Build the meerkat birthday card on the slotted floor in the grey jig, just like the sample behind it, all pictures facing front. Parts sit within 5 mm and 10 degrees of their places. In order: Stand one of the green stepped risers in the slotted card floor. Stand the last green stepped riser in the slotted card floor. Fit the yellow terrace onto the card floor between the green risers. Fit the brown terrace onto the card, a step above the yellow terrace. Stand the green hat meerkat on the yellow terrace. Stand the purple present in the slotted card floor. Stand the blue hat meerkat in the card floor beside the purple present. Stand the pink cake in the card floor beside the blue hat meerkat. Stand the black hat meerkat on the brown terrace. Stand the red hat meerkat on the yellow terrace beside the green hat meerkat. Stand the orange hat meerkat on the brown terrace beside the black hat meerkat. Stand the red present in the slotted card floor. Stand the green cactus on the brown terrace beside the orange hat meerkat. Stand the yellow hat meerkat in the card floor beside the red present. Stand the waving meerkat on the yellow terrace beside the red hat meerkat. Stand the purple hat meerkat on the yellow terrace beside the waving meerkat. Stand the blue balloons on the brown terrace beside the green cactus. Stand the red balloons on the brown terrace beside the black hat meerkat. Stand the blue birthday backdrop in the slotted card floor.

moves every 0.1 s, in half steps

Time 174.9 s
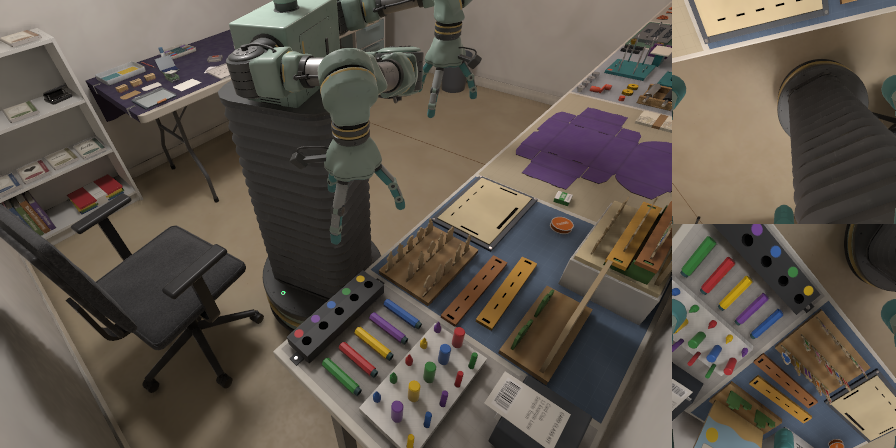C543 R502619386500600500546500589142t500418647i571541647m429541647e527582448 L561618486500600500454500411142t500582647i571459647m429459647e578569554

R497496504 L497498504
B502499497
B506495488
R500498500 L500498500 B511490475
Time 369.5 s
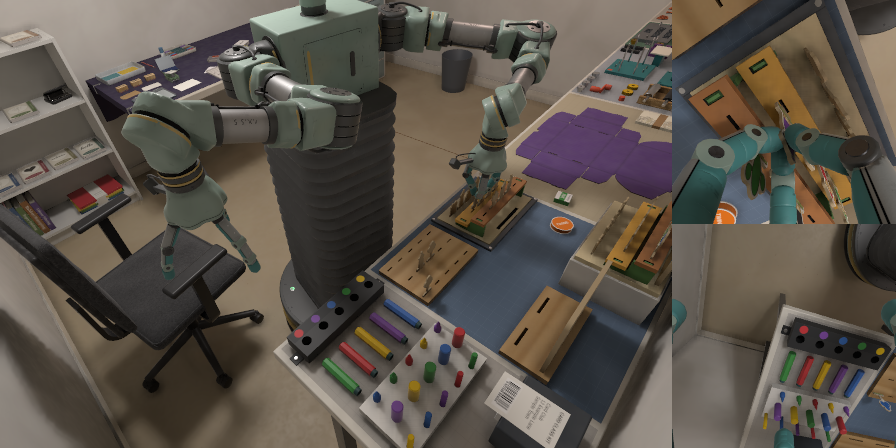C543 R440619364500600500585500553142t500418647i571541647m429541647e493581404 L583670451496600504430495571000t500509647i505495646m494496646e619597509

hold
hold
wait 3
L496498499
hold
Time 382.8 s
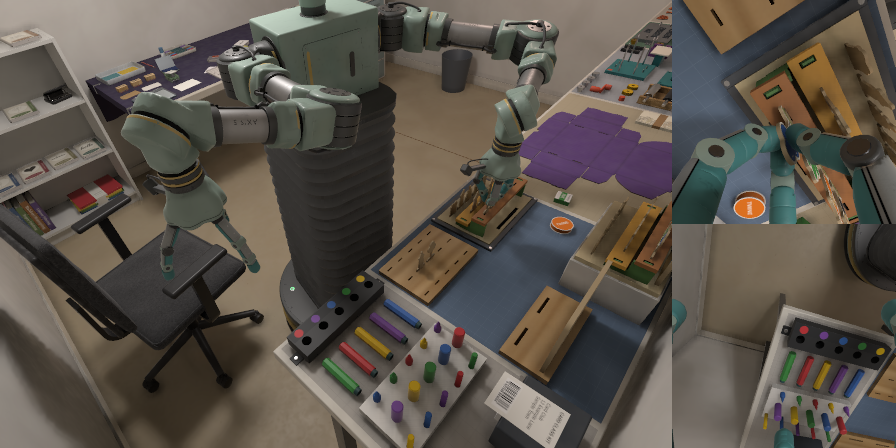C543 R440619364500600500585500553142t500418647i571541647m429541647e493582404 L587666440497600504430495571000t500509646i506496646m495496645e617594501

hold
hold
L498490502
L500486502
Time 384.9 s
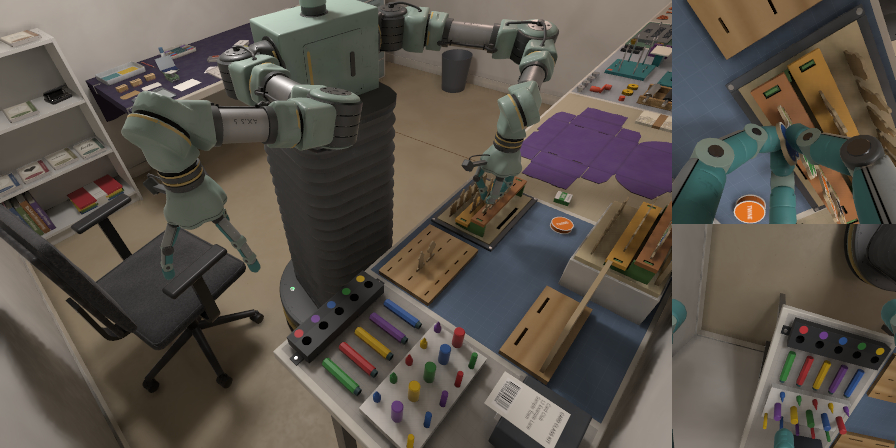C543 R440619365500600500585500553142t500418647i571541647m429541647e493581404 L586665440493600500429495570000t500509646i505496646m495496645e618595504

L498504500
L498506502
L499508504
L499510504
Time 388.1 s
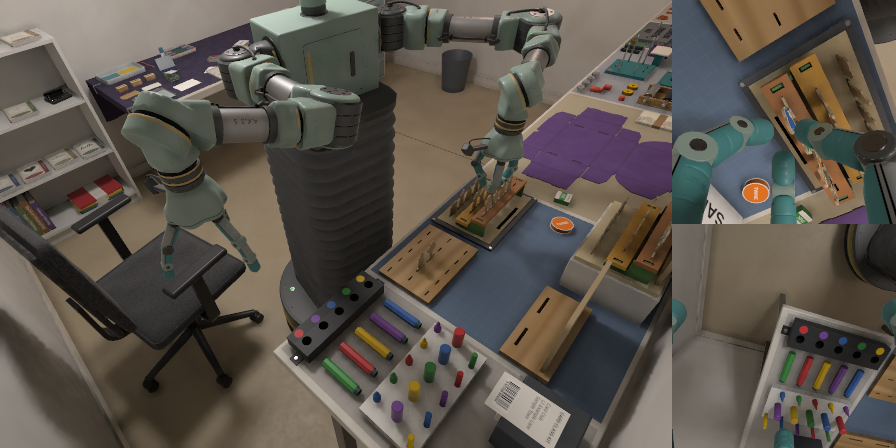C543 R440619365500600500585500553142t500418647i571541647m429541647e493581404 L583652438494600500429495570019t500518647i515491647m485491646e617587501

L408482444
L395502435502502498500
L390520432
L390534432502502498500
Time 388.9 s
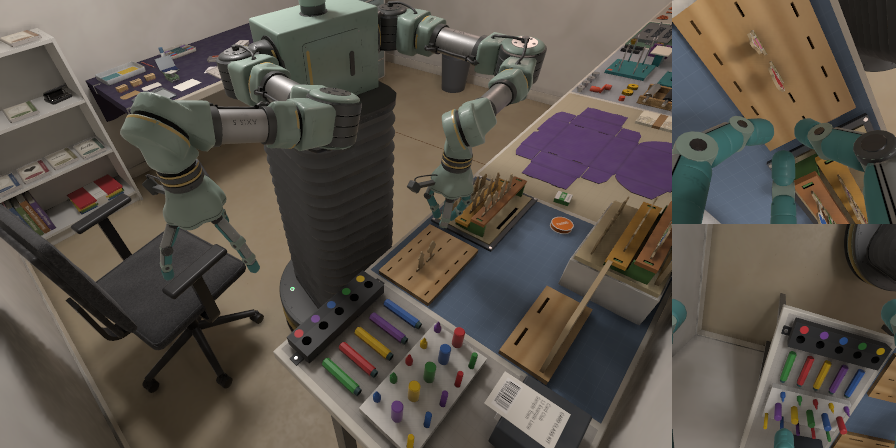C543 R440619364500600500585500553142t500418647i571541647m429541647e493581404 L551660417496600503429495571019t500518647i515491647m485491646e597594471

L469594482
L485590493500500500500
L496574501
L499554504
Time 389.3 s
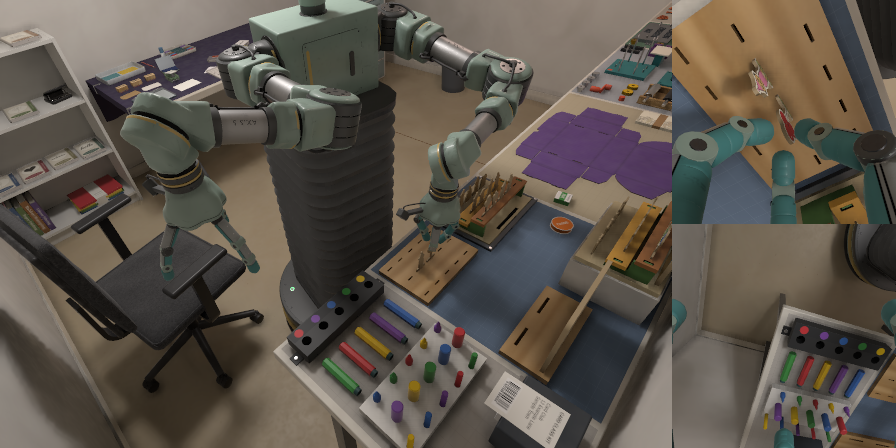C543 R440619364500600500585500553142t500418647i571541647m429541647e493581404 L547676415496600504429494571019t500518647i515491647m485491646e591603468

L501530504
hold
L500502502
hold
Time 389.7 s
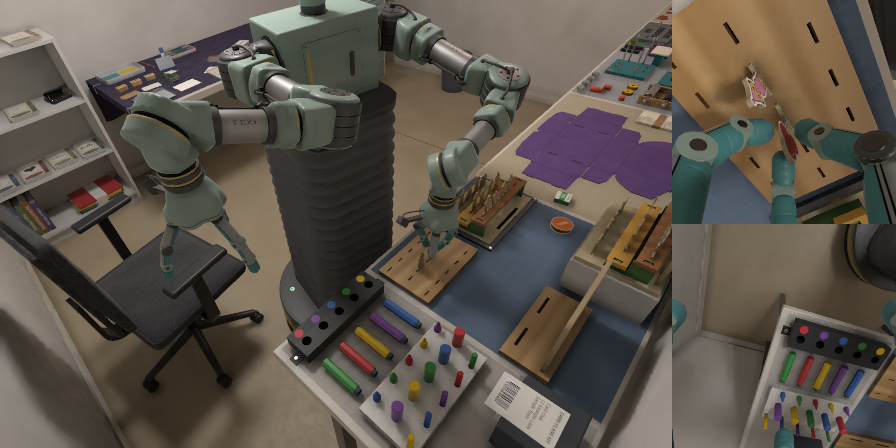C543 R440619364500600500585500553142t500418647i571541647m429541647e493581404 L547680415496600504430494571019t500518647i515491647m485491646e591606468

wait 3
L502496502
hold
hold
L501498504t500495500i496503500m504503500
hold
Lt500495500i495503500
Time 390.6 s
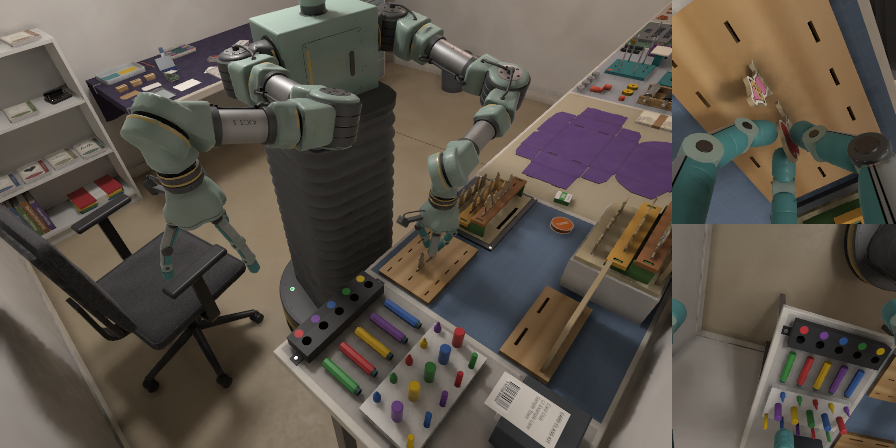C543 R440619364500600500585500553142t500418647i571541647m429541647e493581404 L548680415496600504430494571011t500513647i512494647m488493646e591606468

Lt500495500i495503500m504503500
Lt500495500i495502500m504502500
Lt500500499i497502500m504503500
Lt500501499i500500499m505503499
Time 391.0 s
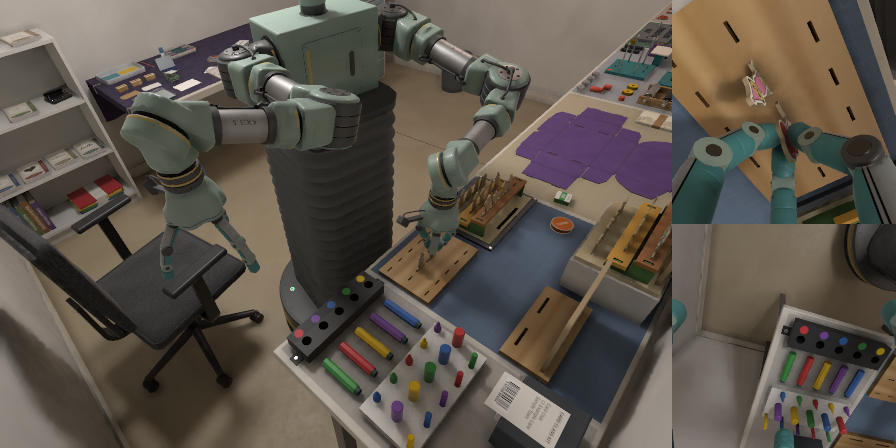C543 R440619364500600500585500553142t500418647i571541647m429541647e493581404 L547680415496600504430494571005t500512647i508495648m492495647e591606468

L500496502m505504499
L500484502t500494498i494504497m504503497
L501468504t500488495i487508493m510506493
L505438507t500483492i481512488m516510488e510466500
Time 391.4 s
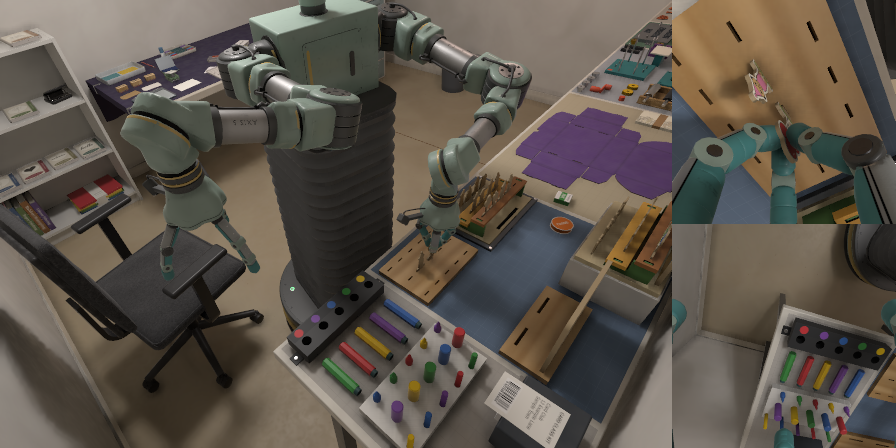C543 R440619364500600500585500553142t500418647i571541647m429541647e493581404 L548677415496600504430494571001t500510646i506496646m494496646e591605468

L510416512t500484491i482512487m517511487e517454505
L523404520i482511487e530446517
L537408533
L558424551
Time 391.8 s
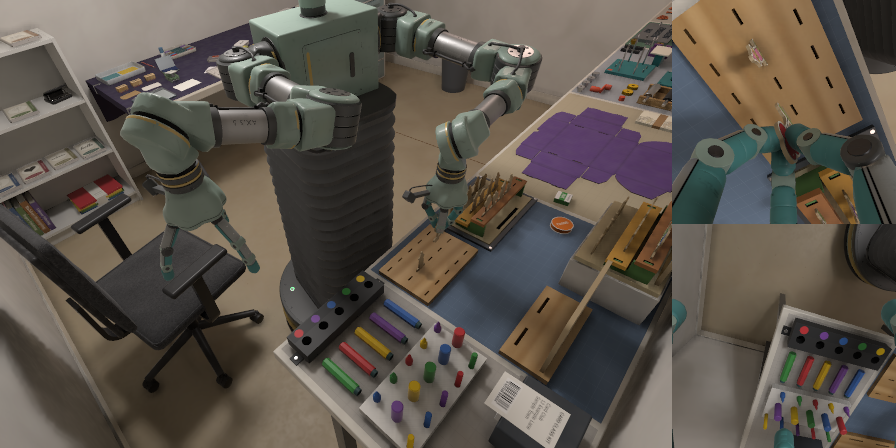C543 R440619364500600500585500553142t500418647i571541647m429541647e493581404 L552663418496600504430495571000t500509646i505496646m494496646e596596471

L576440564
L590452576
L600460582
L603462585
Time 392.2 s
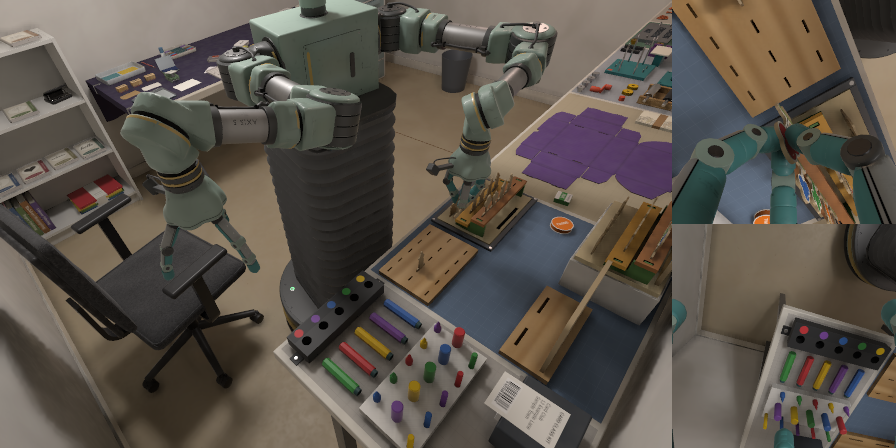C543 R440619364500600500585500553142t500418647i571541647m429541647e493581404 L567655430496600503430495571000t500509646i505496646m494496646e607589484

L605464587
L605464587
L605462587e547478614
L605462587
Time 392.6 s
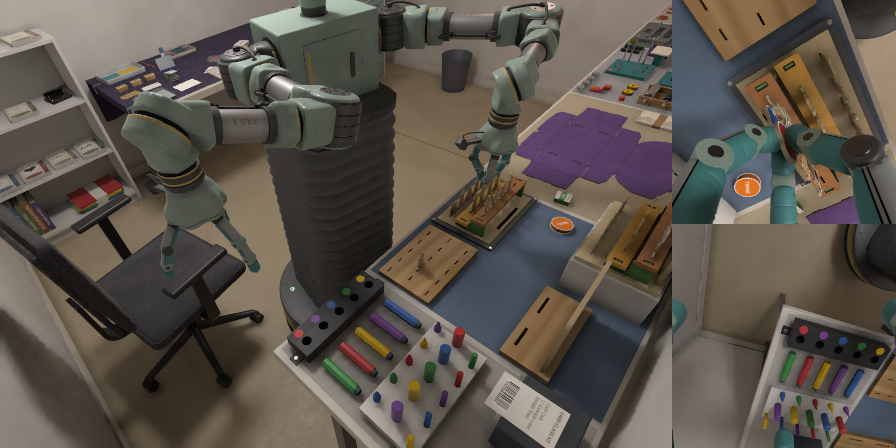C543 R440619364500600500585500553142t500418647i571541647m429541647e493581404 L584649444496600503430494571000t500509646i505496646m494496646e617585502

L605462585500500498500
L603464585
L601464584
L590472576
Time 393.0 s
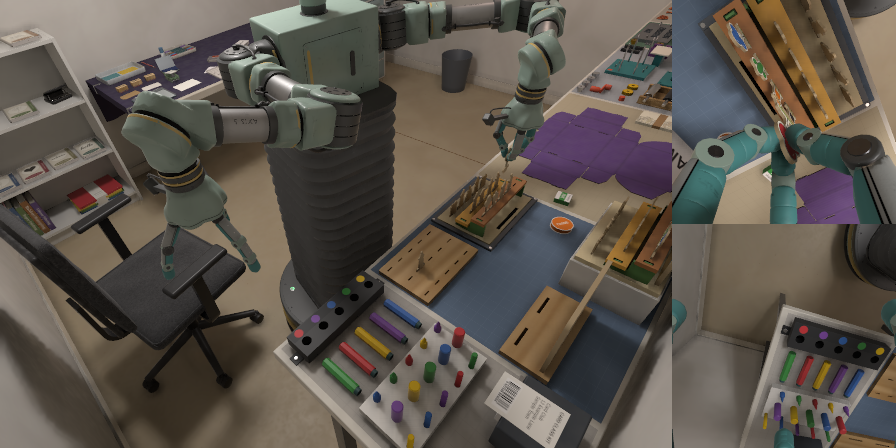C543 R440619365500600500585500553142t500418647i571541647m429541647e493581404 L602644458496600503430495571000t500509646i505496646m494496646e622581522

L578484566
L562510553
L550538541
L535572530
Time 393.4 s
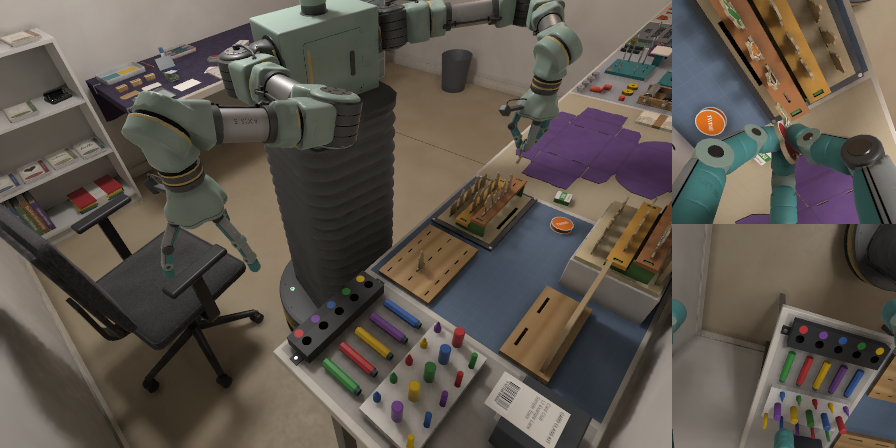C543 R440619365500600500585500553142t500418647i571541647m429541647e493581404 L613646466496600503430495571000t500509646i505496646m494496646e623581533

L525596522
L514598515
L505582507t500486492
L499550504
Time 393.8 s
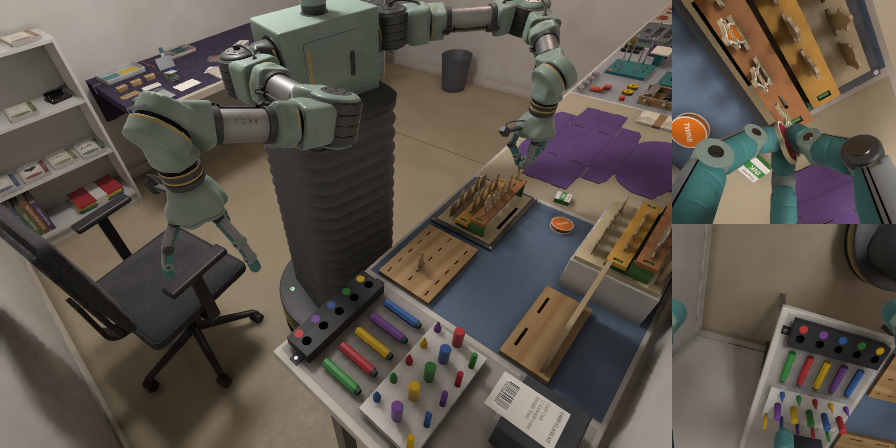C543 R441619365500600500585500553142t500418647i571541647m429541647e493581404 L616662468496600504430495571000t500510646i505496646m494496646e624588535

L498524502
hold
hold
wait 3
L496496499
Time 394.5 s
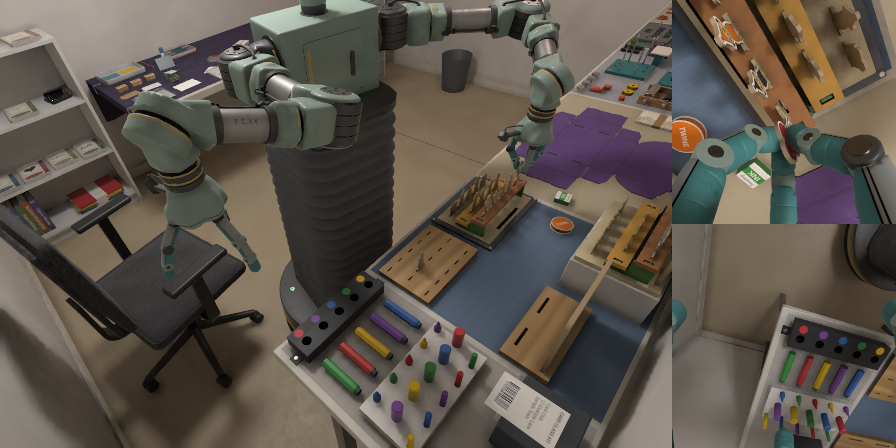C543 R441619365500600500585500553142t500418647i571541647m429541647e493581404 L616664468496600504430495571000t500510646i505496646m494496646e624589535

L494496499
hold
hold
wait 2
L496500499500504500500
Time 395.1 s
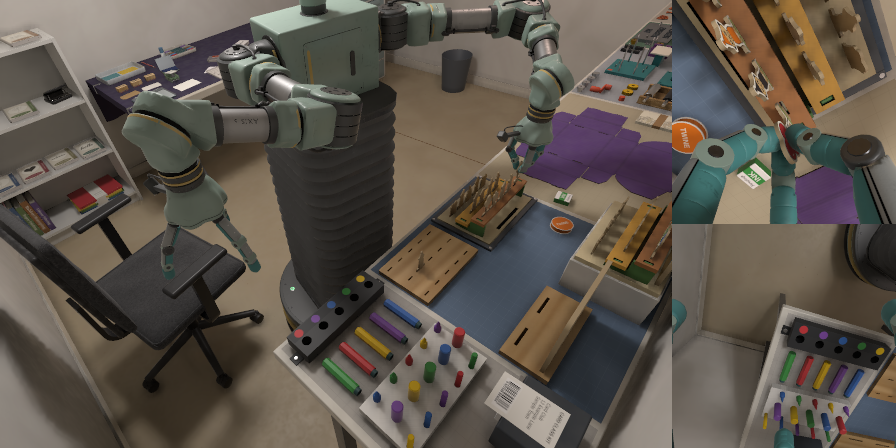C543 R441619365500600500585500553142t500418647i571541647m429541647e493581404 L615664468496600504430495571000t500510646i505496646m494496646e624589535

L496504499500506500500
L496506499
L498506502
L498504502
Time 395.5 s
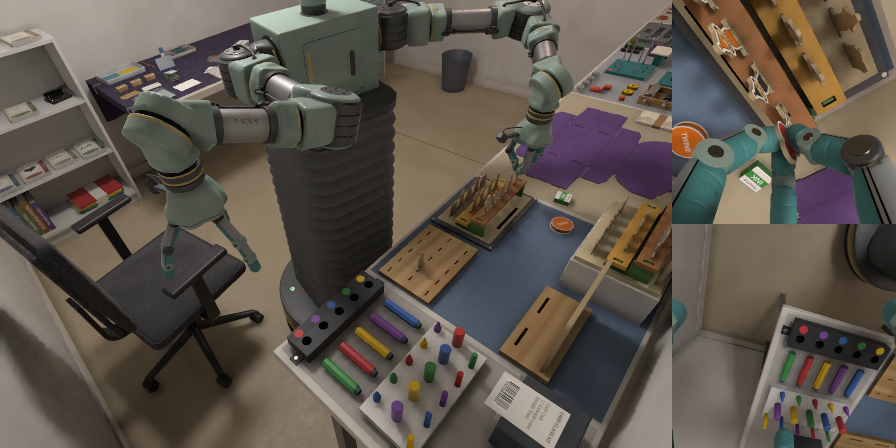C543 R441619365500600500585500553142t500418647i571541647m429541647e493581404 L615665468496600504431495573000t500510646i505496646m494496646e624590534

L498506502
L498508502
L498510502
L498512502
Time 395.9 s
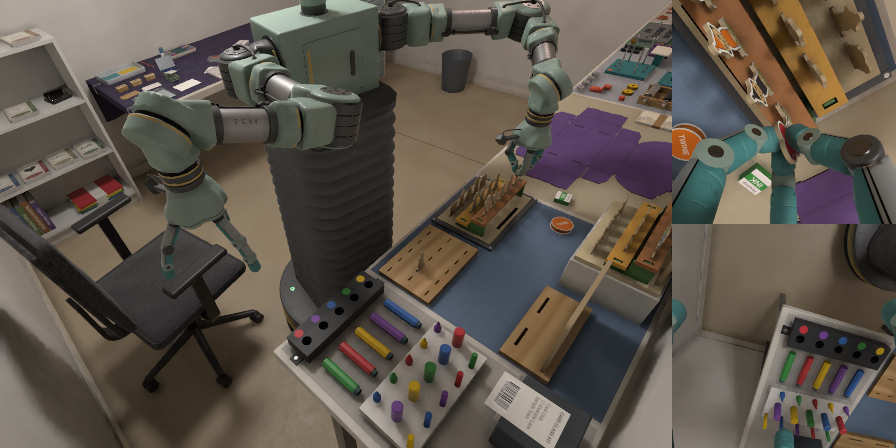C543 R441619365500600500585500553142t500418647i571541647m429541647e493581404 L615666468496600504431495573000t500510646i505496646m494496646e624591534

L498510502
hold
hold
hold
Lt500493496i491506494m509505494
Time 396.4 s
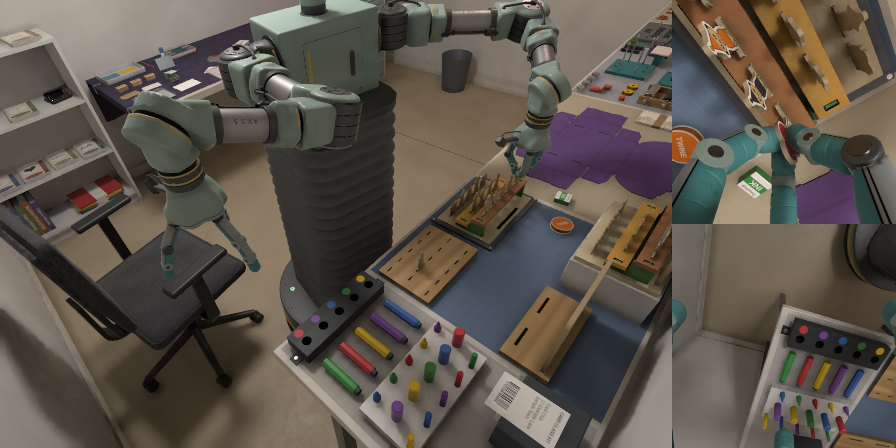C543 R440619365500600500585500553142t500418647i571541647m429541647e493581404 L615668468496600504431495573000t500510646i505496646m494496646e624591534

Lt500501500i499500500m501500500
Lt500501500i501499500m499499500
Lt500502500i502499500m498499500
L498498502t500503499i503499499m497499499
Lt500508500i508496500m492496500
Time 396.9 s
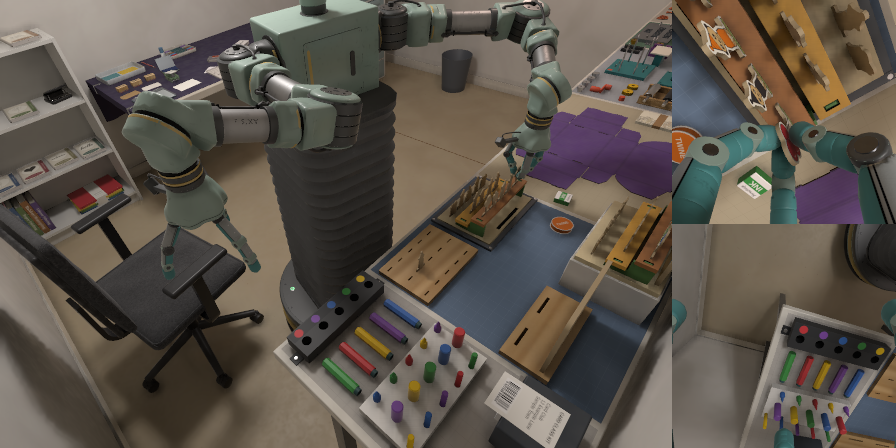C543 R441619365500600500585500553142t500418647i571541647m429541647e493581404 L615668468496600504431495573007t500514646i508494646m491494646e624591534

Lt500516500i515492500m485492500
Lt500518501i519490501m482490501
Lt500512500
hold
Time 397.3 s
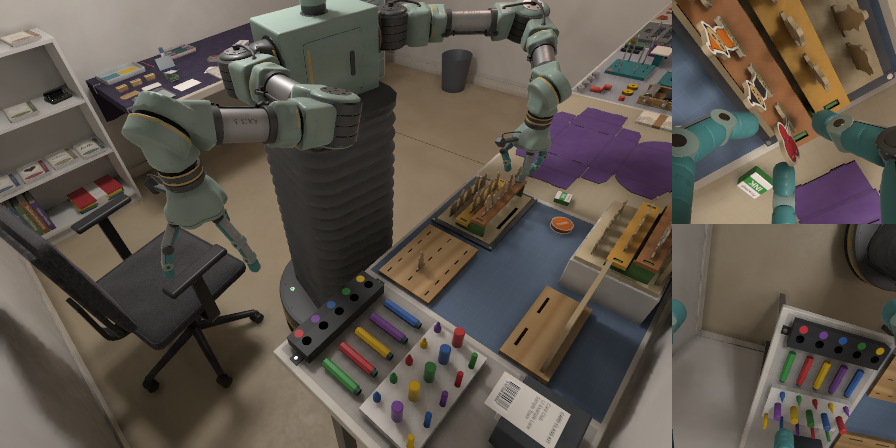C543 R440619365500600500585500553142t500418647i571541647m429541647e493581404 L615668468496600504431495573046t500532647i526484647m474485647e624591534

hold
hold
hold
hold
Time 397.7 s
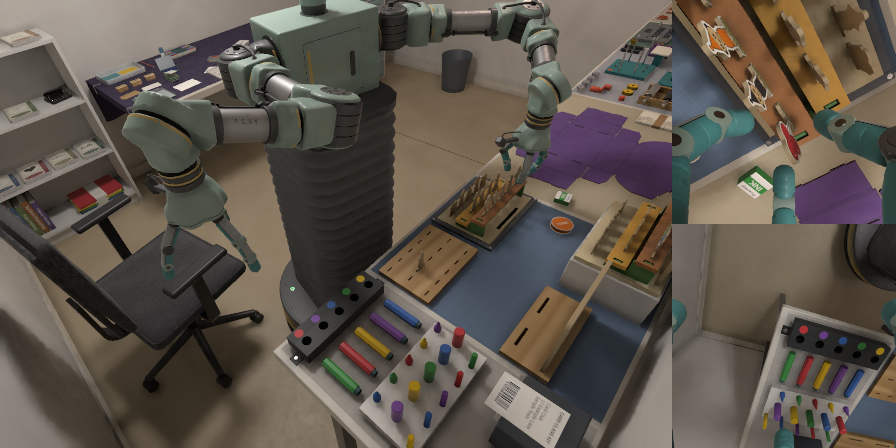C543 R441619365500600500585500553142t500418647i571541647m429541647e493581404 L615668468496600504431495573049t500533646i528483647m472484647e624591534

L498496500
L498494500
L498486500
L498472502
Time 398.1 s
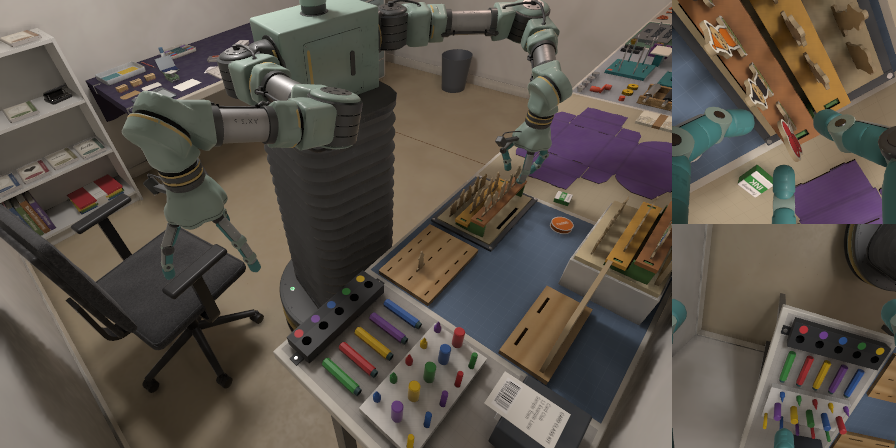C543 R441619365500600500585500553142t500418647i571541647m429541647e493581404 L615667468496600504431495573049t500533646i528483647m472484647e624591534

L498448500498498500500
L500418500498494500500
L507400493498488498500
L521398485498484498500
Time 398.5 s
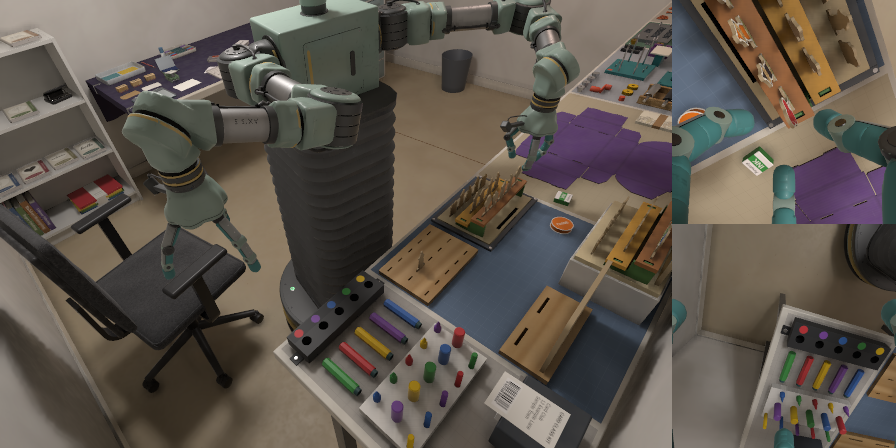C543 R441619365500600500585500553142t500418647i571541647m429541647e493581404 L616655467497600502429496570049t500533646i528483647m472484647e624587536

L539410472498480498500
L562428458498476498500
L576450448499474496500
L578474446499476496500
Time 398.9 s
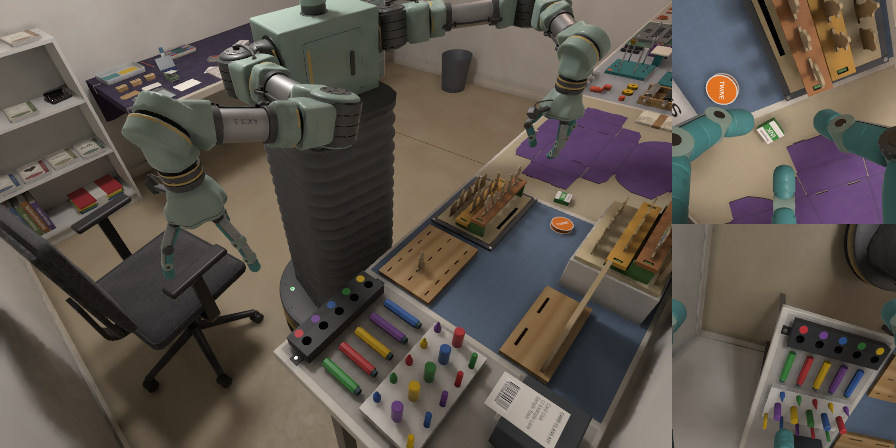C543 R441619365500600500585500553142t500418647i571541647m429541647e493581404 L627644460498600501420498560049t500533646i528483647m472484647e623581531

L566496457497480495500
L544516471499484496500
L523522484499490496500
L509516493
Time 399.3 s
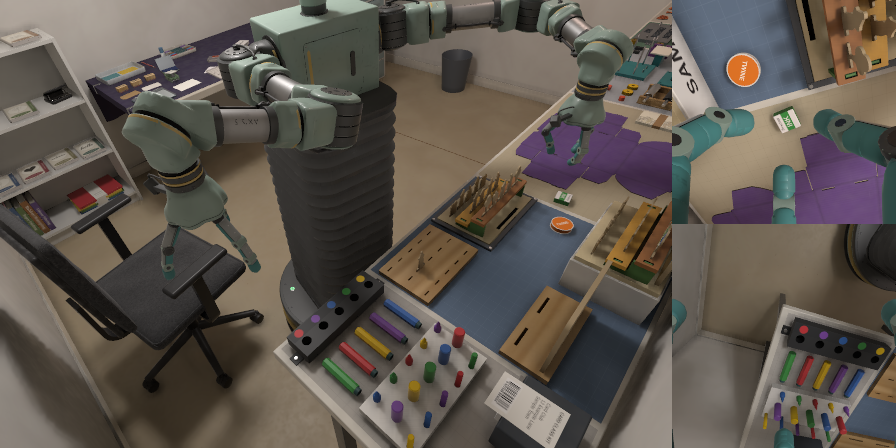C543 R441619365500600500585500553142t500418647i571541647m429541647e493581404 L634646455500600501415499553049t500533646i528483647m472484647e623581525

hold
hold
hold
B500500499
B501501492
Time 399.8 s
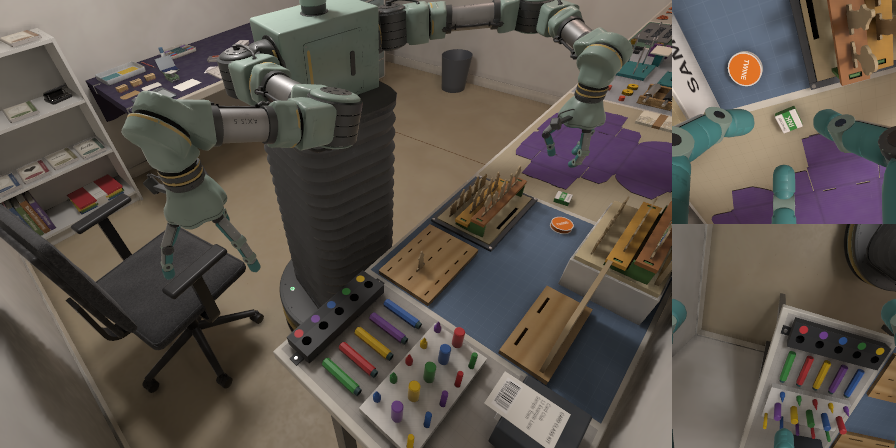C543 R440619365500600500585500552142t500418647i571541647m429541647e493581404 L635647455500600500415500552049t500533646i528483647m472484647e623582525

B504502480
B506503465
B509505451
B511506439
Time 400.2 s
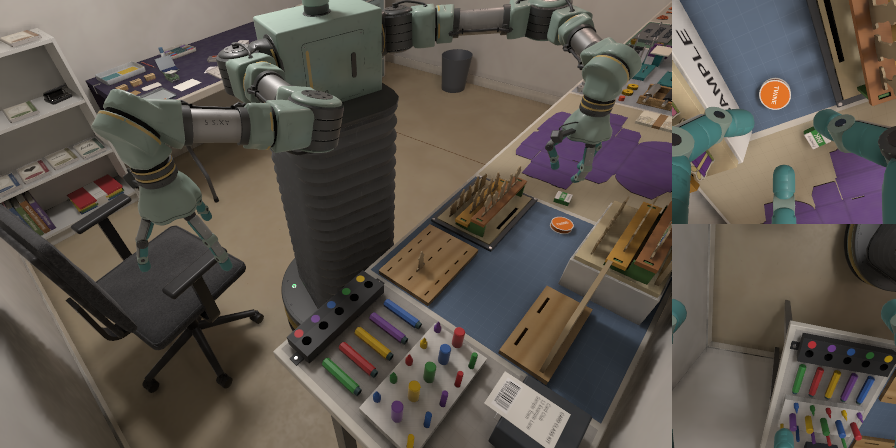C543 R427619369500600500590500543142t500418647i571541647m429541647e485582402 L630647436500600500421500562049t500533646i528483647m472484647e625582510

B513506431
L498496502500498500500 B513506426
B513507424
B513507425
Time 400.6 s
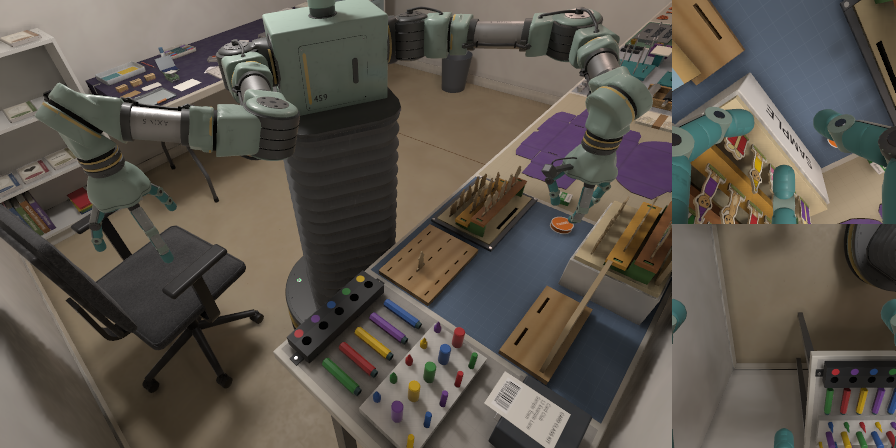C543 R402619380500600500597500522142t500418647i571541647m429541647e467581400 L614647403500600500436500576049t500533646i528483647m472484647e626582477

B512506430
B511506437
B509505448
B507504461
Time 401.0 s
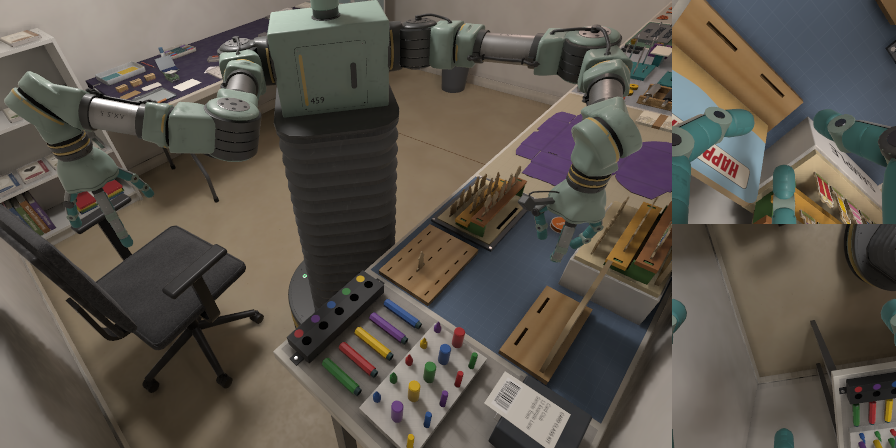C543 R384619393500600500600500505142t500418647i571541647m429541647e450581402 L597647379500600500449500586049t500533646i528483647m472484647e621582448

B504502475
hold
hold
hold
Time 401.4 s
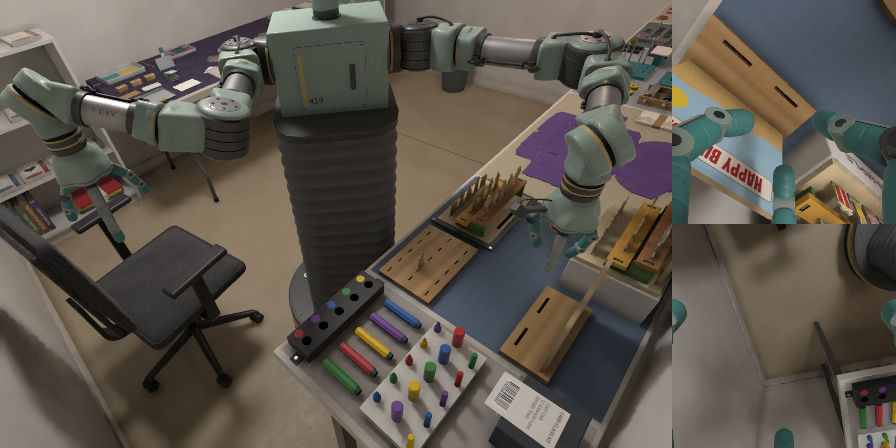C543 R381619396500600500600500502142t500418647i571541647m429541647e446581403 L594647376500600500452500588049t500533646i528483647m472484647e619582442

hold
hold
hold
hold
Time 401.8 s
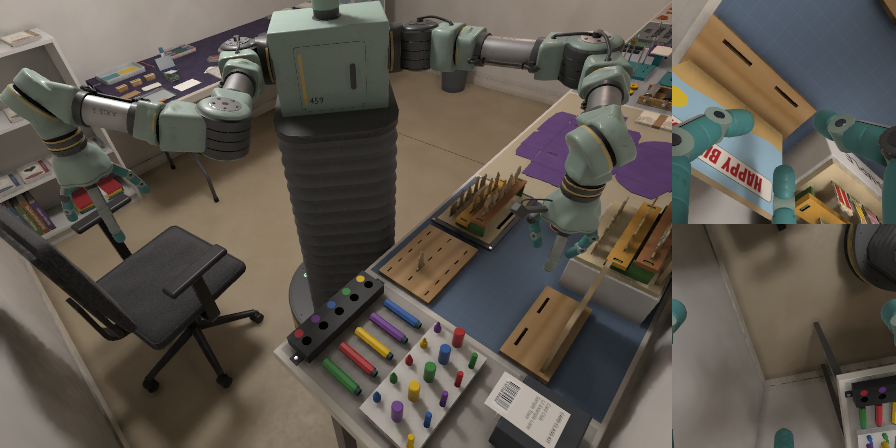C543 R381619395500600500600500503142t500418647i571541647m429541647e447581403 L594647375500600500452500588049t500533646i528483647m472484647e619582442

hold
hold
hold
hold
L498494502e495506495
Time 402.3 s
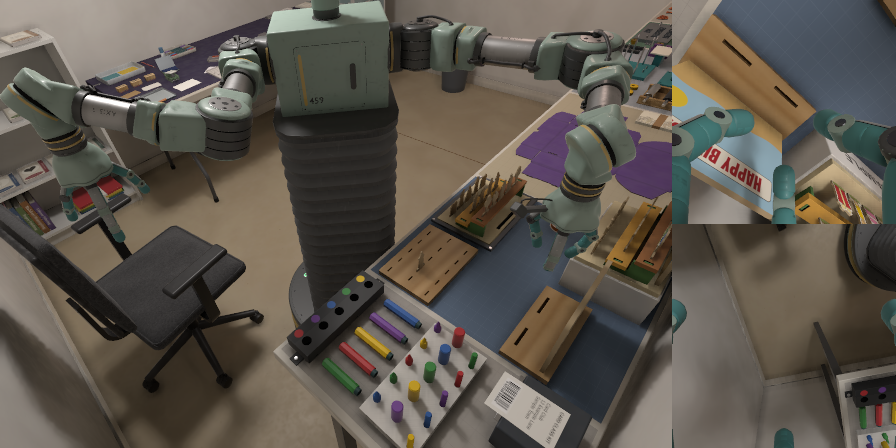C543 R381619396500600500600500503142t500418647i571541647m429541647e447581403 L594647376500600500452500588049t500533646i528483647m472484647e619582442

L500478500500496500500e493500493
L503462494500492500500
L509444481502486500500
L518442467502484500500
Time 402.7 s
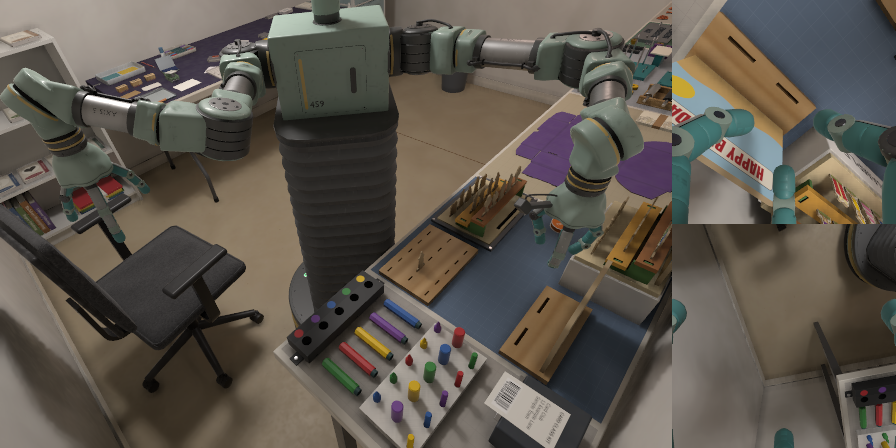C543 R381619395500600500600500503142t500418647i571541647m429541647e447581403 L595642374500600500449500586049t500533646i528483647m472484647e618581441

L530450446502480500500
L538462429502478502500
L542480422502478502500
L539498428502478502500
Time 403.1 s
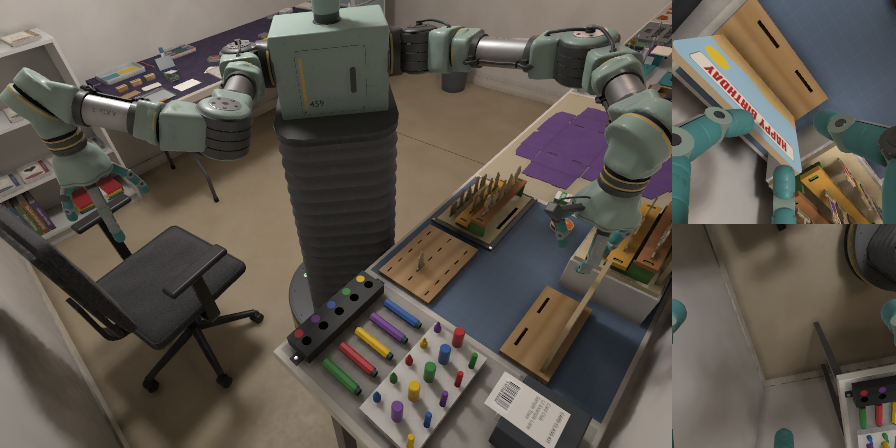C543 R381619395500600500600500503142t500418647i571541647m429541647e446582403 L600636364498600502439497579049t500533646i528483647m472484647e611577433

L532520445500482500500
L523536461500484500500
L514546480500488500500
L506548491500490500500
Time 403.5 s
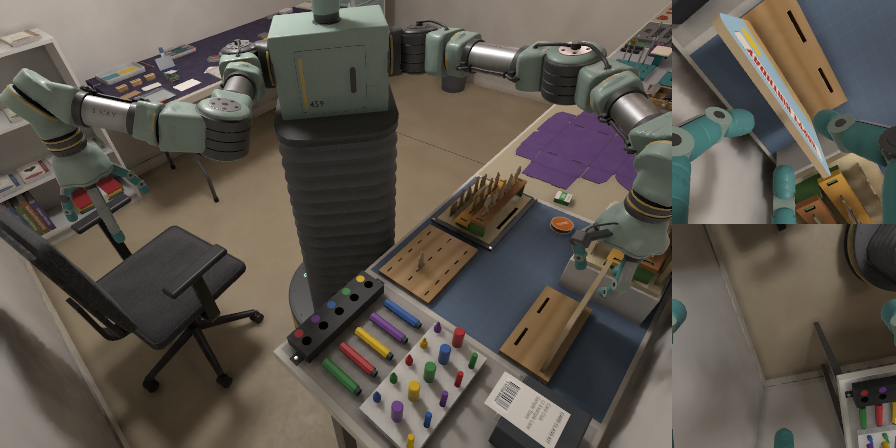C543 R381619395500600500600500503142t500418647i571541647m429541647e447582403 L605641355497600503432496573049t500533646i528483647m472484647e602581425

L500534500
hold
hold
hold
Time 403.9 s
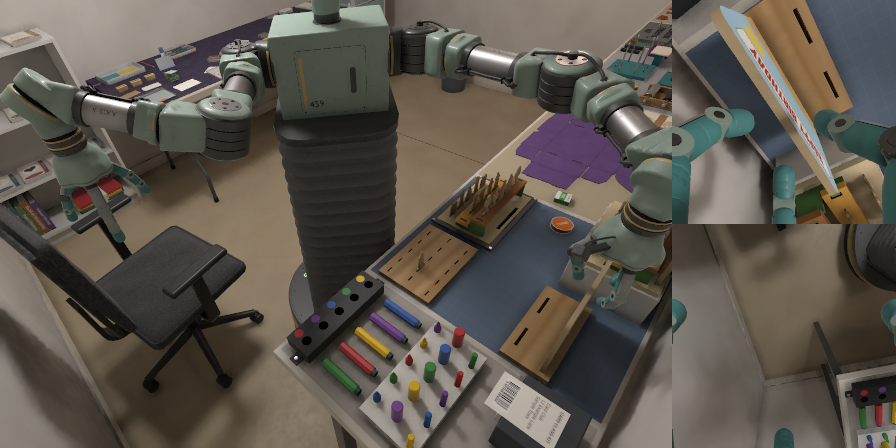C543 R381619395500600500600500503142t500418647i571541647m429541647e447581403 L605645355497600503430496571049t500533646i528483647m472484647e602583424

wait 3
L499498506
hold
hold
L497496506
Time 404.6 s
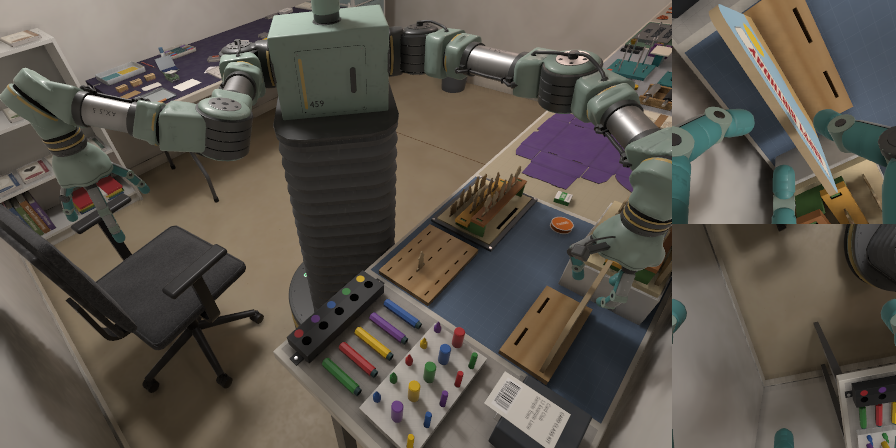C543 R381619395500600500600500503142t500418647i571541647m429541647e447582403 L605645355497600503430496571049t500533646i528483647m472484647e602584425

hold
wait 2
L497524504t500495500i496503500m505503500
L497548504500498498500
L497570504t500495500i496503500m505503500
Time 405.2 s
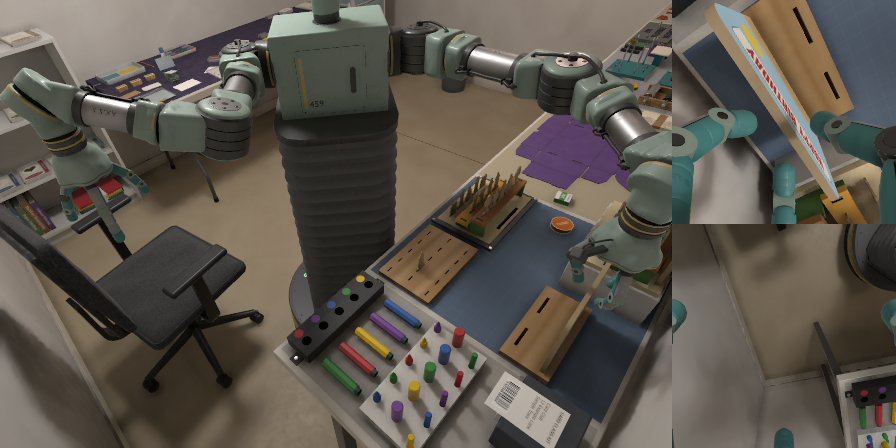C543 R381619396500600500600500503142t500418647i571541647m429541647e447582403 L605649355497600503430496571042t500529646i526485647m475486647e602585425

L495566503t500495500i495503500m505503500
L497548504498500500500t500495500m505503500
Lt500495500i495503500m505503500
L497504506t500495500i495503500m505503500
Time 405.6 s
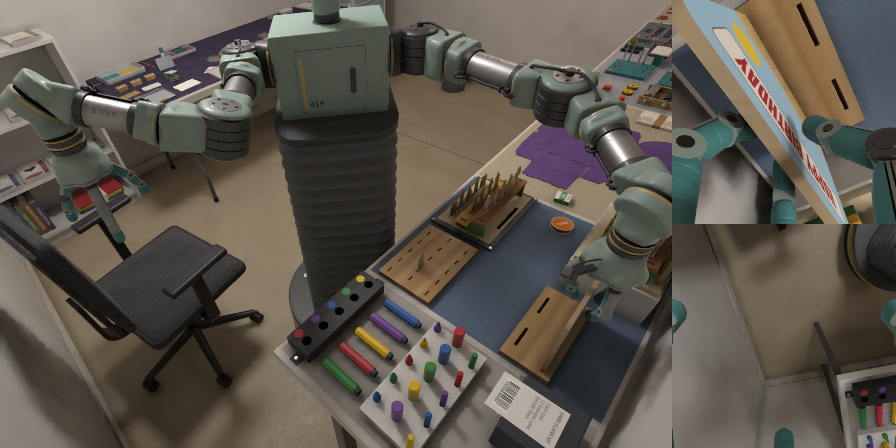C543 R381619395500600500600500503142t500418647i571541647m429541647e447582403 L605658355498600502429497571030t500523646i521488647m481489647e602591424

Lt500495500i495503500m505503500
L495498505t500495500i495503500m505503500
L495498505t500495500i495503500m505503500
Lt500495500i495503500m505503500
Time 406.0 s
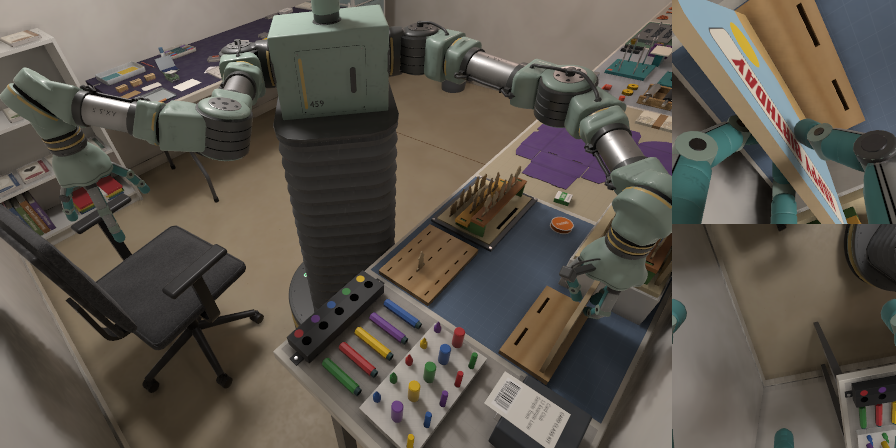C543 R381619396500600500600500503142t500418647i571541647m429541647e447581403 L605658355498600502429497571017t500517646i515492647m487492647e602591425

Lt500495500i495503499m505503499
L497498506t500501500i495503499m506503499
Lt500501500i499500500m506504500
L497498506
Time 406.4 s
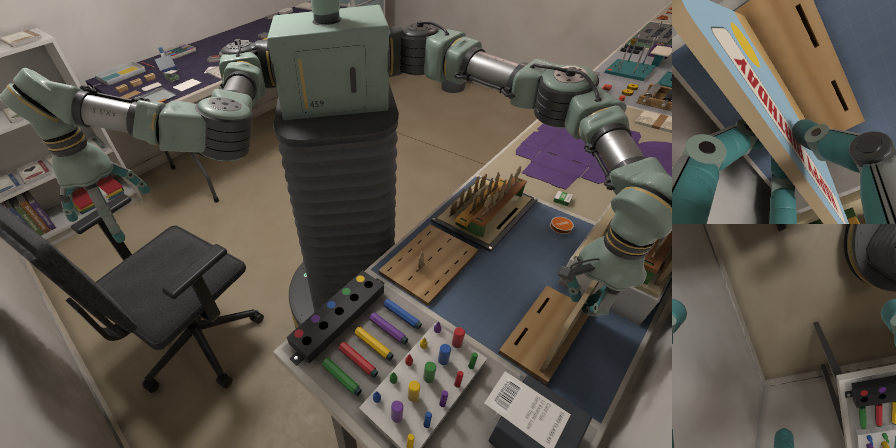C543 R381619395500600500600500503142t500418647i571541647m429541647e447582403 L605658355498600502429497571010t500516647i511494647m492494647e603591425

L495496505t500498500i499501500m502502499
L495484505t500490495i489507494m510507492
L497464506t500482490i480512486m519512484
L498432510t500478487i476514481m524515479
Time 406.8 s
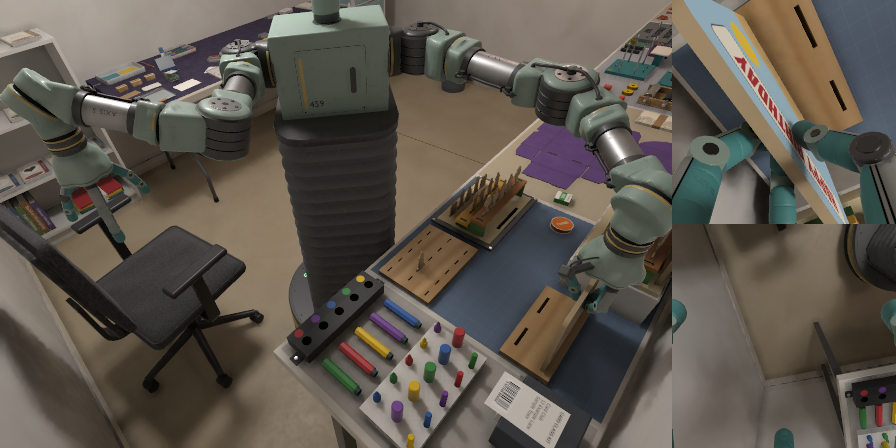C543 R381619395500600500600500503142t500418647i571541647m429541647e447582403 L605657356498600502429497571003t500514646i507495645m495496646e603590425

L499404518500500500500m522515481
L498388536m522515481
L498390557
L498408585
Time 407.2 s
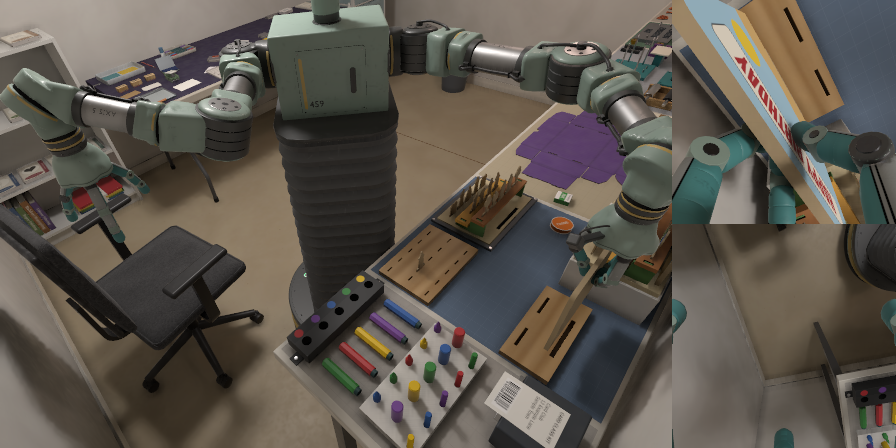C543 R381619395500600500600500503142t500418647i571541647m429541647e447581403 L605641360498600502430497571002t500514646i506495645m496495645e608580430

L500430608
L500458628
L500478640
L499494646
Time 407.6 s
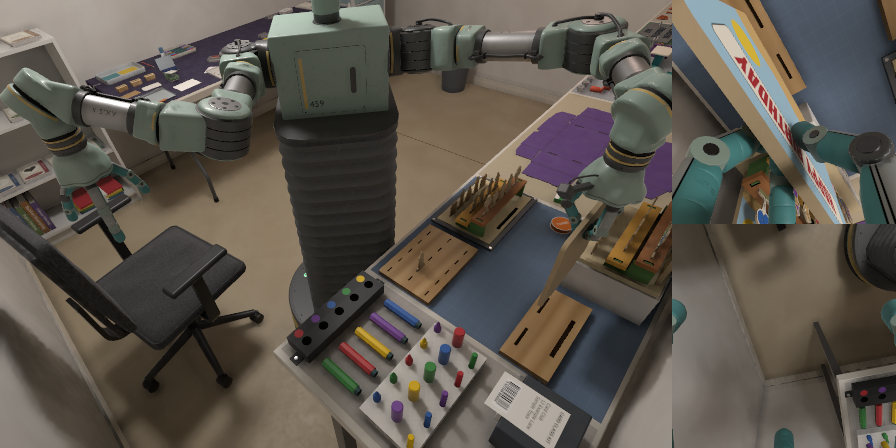C543 R381619396500600500600500503142t500418647i571541647m429541647e446582403 L605632379498600502429497571002t500514646i506495645m496495645e622576447

L499502648
L499504650504500503500
L499506650
L499504650
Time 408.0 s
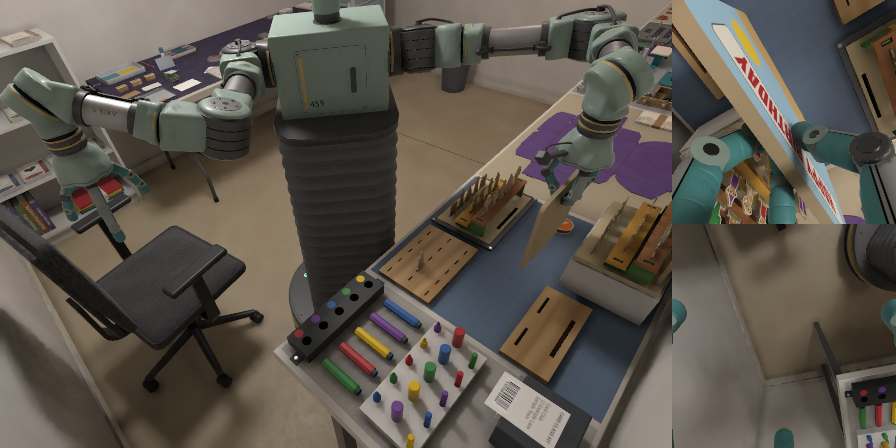C543 R381619396500600500600500503142t500418647i571541647m429541647e446582403 L606633403497600502430497571002t500514646i506495645m496495645e632580468

L501506648
L501508648
L499514646
L498528640
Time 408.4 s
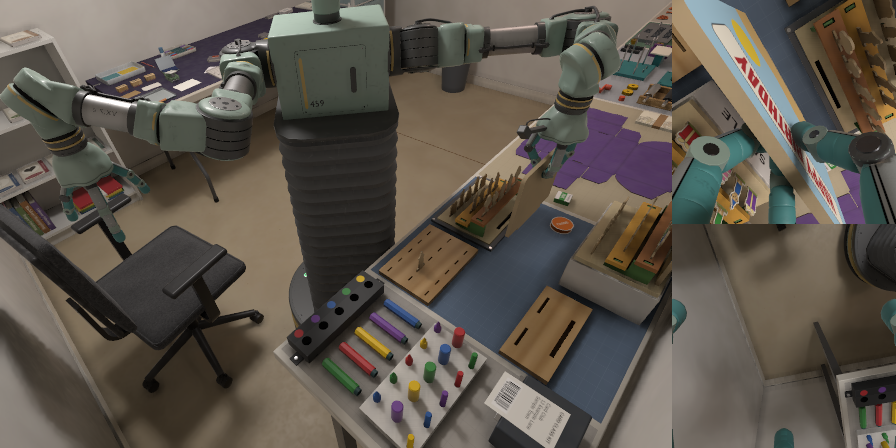C543 R381619396500600500600500503142t500418647i571541647m429541647e446582403 L606635427497600502430496571002t500514646i506495645m496495645e637587489

L498544628502498500500
L499566603
L499580577
L498582548
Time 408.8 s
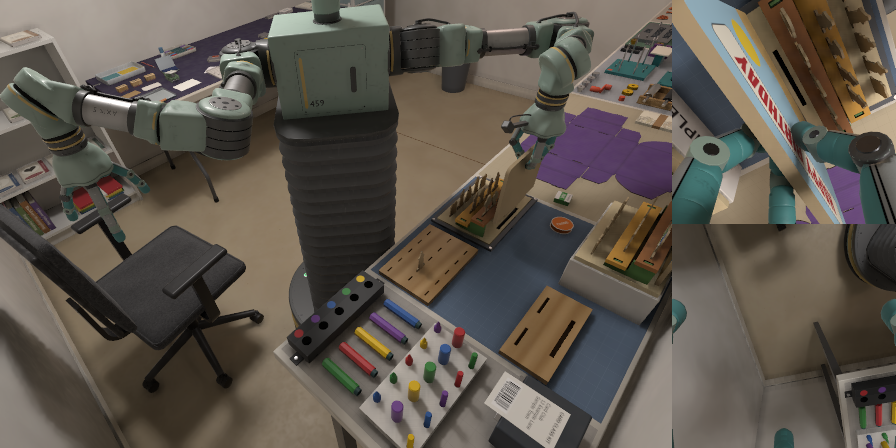C543 R381619396500600500600500503142t500418647i571541647m429541647e446582403 L606645445497600503429496570002t500514646i506495645m496495645e637595507

L498574526
L498550512
hold
hold
